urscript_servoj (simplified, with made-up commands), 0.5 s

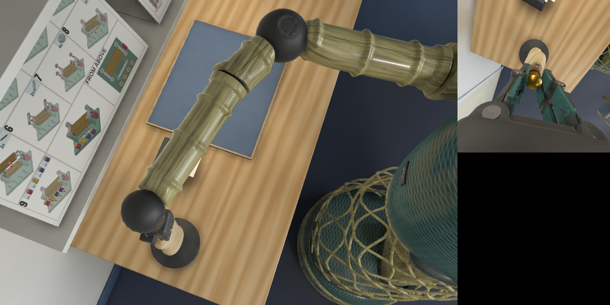R joints 100 -4 82 72 102 85 160, 739 302 316, 0 0 -100, -100 -9 0, 25. Torso joints 713. Base. Camera 527 401 1369, 10 -31 -95, -95 -30 0
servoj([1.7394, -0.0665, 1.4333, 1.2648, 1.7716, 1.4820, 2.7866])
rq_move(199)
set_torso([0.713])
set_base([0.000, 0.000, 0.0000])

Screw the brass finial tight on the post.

servoj([1.7403, -0.0667, 1.4324, 1.2671, 1.7729, 1.4804, 2.8020])
rq_move(176)
